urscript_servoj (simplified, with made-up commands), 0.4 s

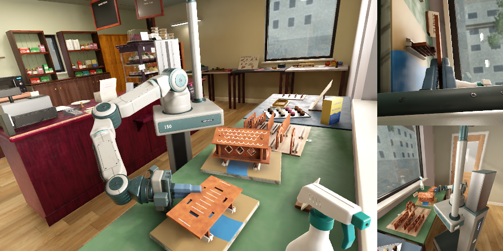R joints 62 101 69 77 5 58 -23, 643 -32 61, 27 96 -5, 5 4 100, 6. Torso joints 493. Base. Camera 1108 -105 431, -93 14 -34, 18 98 -10
servoj([1.0802, 1.7667, 1.1976, 1.3369, 0.0906, 1.0056, -0.4088])
rq_move(242)
set_torso([0.493])
set_base([0.000, 0.000, 0.0000])

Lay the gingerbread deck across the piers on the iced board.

servoj([1.0741, 1.7852, 1.1904, 1.3161, 0.0894, 1.0150, -0.4207])
rq_move(241)
set_base([0.000, 0.000, 0.0002])
